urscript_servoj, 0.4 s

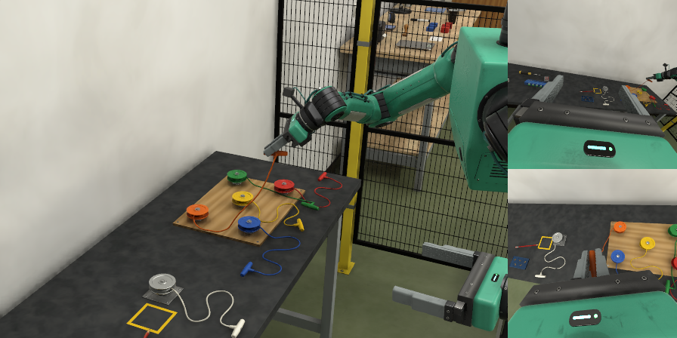R joints 42 38 -54 124 17 -88 -120, 595 -162 335, 73 1 -68, 1 -100 0, 13. L joints -39 32 80 113 -52 72 -51, 283 622 502, 91 -40 -7, -40 -91 7, 110. Torso joints 885. Base. Camera 406 1415 1020, 13 -90 -42, -99 -15 2
servoj([0.7257, 0.6658, -0.9398, 2.1635, 0.2914, -1.5406, -2.0905]) # right
rq_move(225) # right
servoj([-0.6879, 0.5503, 1.3948, 1.9638, -0.9079, 1.2556, -0.8949]) # left
rq_move(0) # left
set_torso([0.885])
set_base([0.000, 0.000, 0.0000])

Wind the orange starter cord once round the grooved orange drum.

servoj([0.7649, 0.8191, -0.8081, 2.3022, 0.4516, -1.6447, -2.0707]) # right
rq_move(255) # right
servoj([-0.6885, 0.5498, 1.3957, 1.9653, -0.9078, 1.2555, -0.8942]) # left
set_base([0.000, 0.000, 0.0001])
